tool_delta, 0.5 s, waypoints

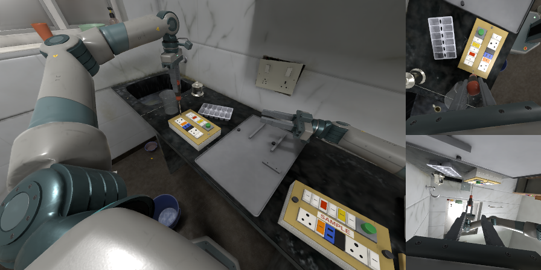R 261 352 463, -92 0 40, -40 1 -92, 46. L -133 323 661, 0 100 0, -25 0 -97, 30. Base. Camera 1388, 0 71 70, 100 0 0

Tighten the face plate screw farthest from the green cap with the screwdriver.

R500500500500500500500 L497501503500500629490 B500500500
